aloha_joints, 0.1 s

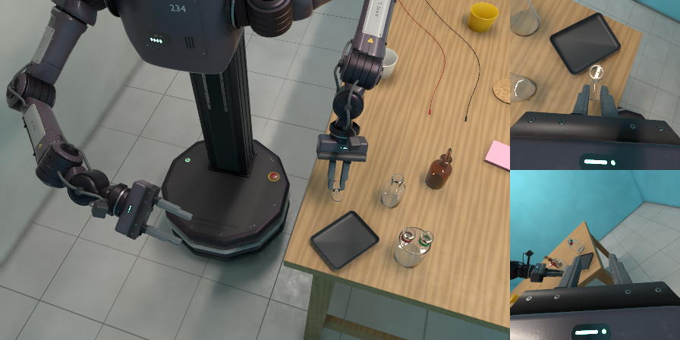R joints 55 22 -58 84 -41 13 -95, 551 150 190, 11 96 -25, 79 -23 -57, 46. L joints 79 132 -102 138 -40 -13 -79, 300 441 75, 50 3 -87, 21 -98 8, 17. Torso joints 684. Camera 922 446 1033, -53 -18 -83, -25 97 -5
[1.377, 2.302, -1.777, 2.415, -0.702, -0.218, -1.376, 0.16, 0.955, 0.381, -1.010, 1.462, -0.714, 0.227, -1.655, 0.41, 0.684]

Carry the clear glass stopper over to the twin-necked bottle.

[1.448, 2.220, -1.839, 2.409, -0.591, -0.263, -1.412, 0.10, 0.938, 0.315, -1.026, 1.397, -0.681, 0.216, -1.651, 0.41, 0.686]
